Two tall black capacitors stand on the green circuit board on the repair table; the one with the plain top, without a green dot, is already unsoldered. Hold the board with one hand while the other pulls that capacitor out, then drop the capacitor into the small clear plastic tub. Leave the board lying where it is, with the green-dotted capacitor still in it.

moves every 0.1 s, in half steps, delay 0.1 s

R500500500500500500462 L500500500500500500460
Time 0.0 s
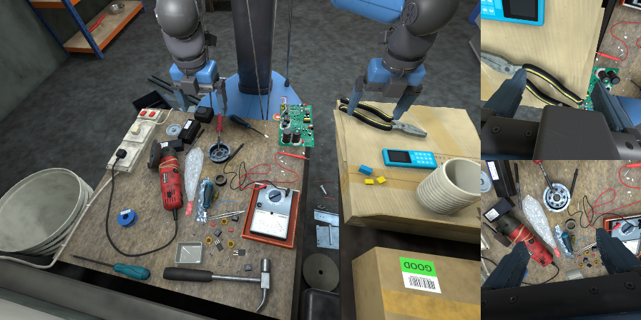C556 R470606366500600500598500479094e449552443 L575609357500600500402500521094e551555434

R508496503500506496500 L493496505498500500460
R521490508499516492500 L482492514498500500460
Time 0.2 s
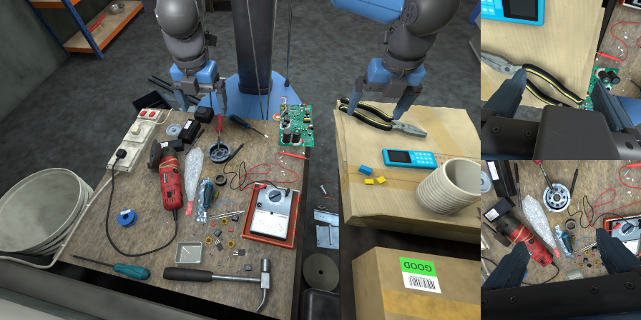C556 R471606366500600500598500478094e449552443 L575609357500600500402500521094e551555434

R537484514500528486500 L471488527496498500460
R548480519500536480500 L462482536494496499460
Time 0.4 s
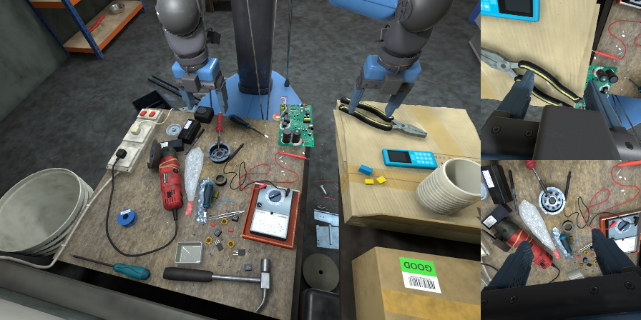C556 R474605367504600499595496470076e449552443 L572608360500600499402501521066e550555436

R558478522503544476500 L455480545492498501460
R564474523505548472500 L452480549492498501460
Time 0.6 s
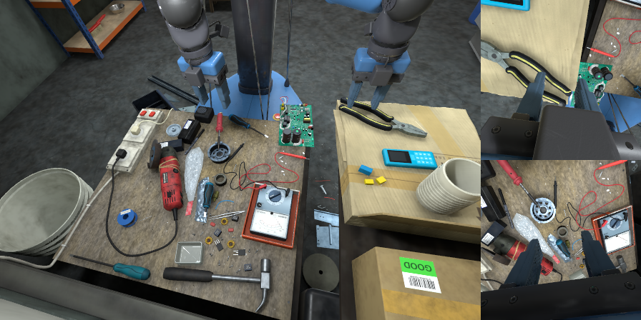C556 R480603369512599499589488456056e449552445 L568605364501600496402501520037e548556442

R566472523507550471500 L454478553492496501470
R568472526511550471500 L454478555492496501500
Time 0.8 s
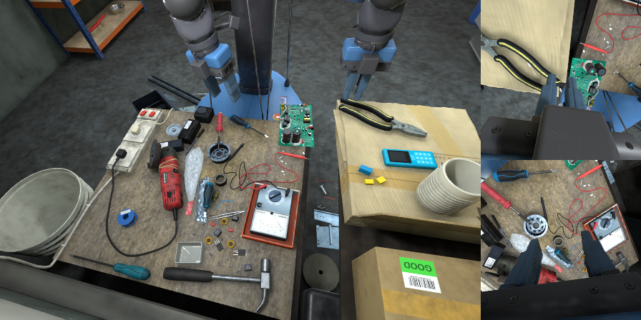C556 R487599372523597497577480440056e449553448 L562603370500600493402502518008e546556450

R568472526513548471500 L455478558492498503500
R566472525515548469500 L459478558492498503500
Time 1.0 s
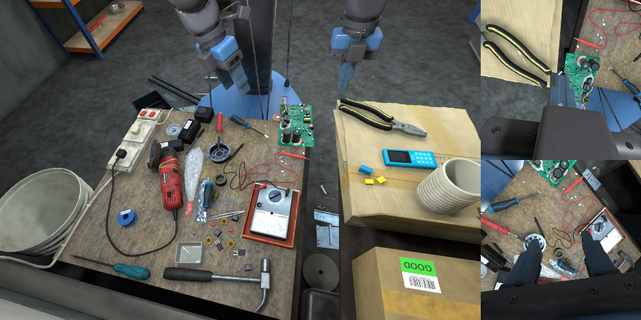C556 R494596374532595496562476425056e448554450 L557601376500599489402502517000e545555458

R566470525517546470500 L461476558492496503500
R566470525519544470500 L463476560491496505500
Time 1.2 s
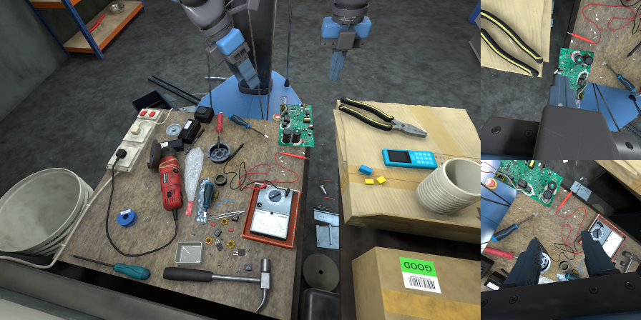C556 R502593377542590495544475414056e448554453 L553598383499599486401502516000e545553467

R568470526524544468500 L467476563491496505500
R566470523526544469500 L469474563491496505500
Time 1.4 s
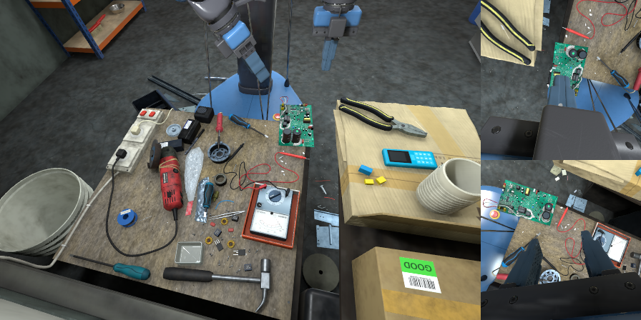C556 R509590380552586494526478406056e448555455 L549595389498598482401500514000e545551476

R562472523525538471500 L471476559491496505500
R554474520523532472500 L476478554493498505500
